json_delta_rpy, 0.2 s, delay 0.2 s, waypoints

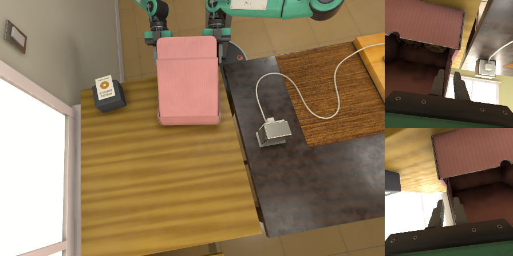R 541 -235 1035, 87 9 -48, -9 100 2, 20. L 520 3 1040, 81 9 -57, -11 99 -1, 20. Base. Camera 1067 -4 1782, -31 -8 -95, -10 99 -5

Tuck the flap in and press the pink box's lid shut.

{"right": {"position": {"x": -6.1, "y": -1.3, "z": 4.0}, "rotation": {"roll": -0.3, "pitch": -0.1, "yaw": -0.2}}, "left": {"position": {"x": -6.2, "y": -1.4, "z": 5.1}, "rotation": {"roll": 0.5, "pitch": -0.4, "yaw": -0.4}}, "base": {"forward": -0.1, "left": -0.4, "turn_left": 0.0}}
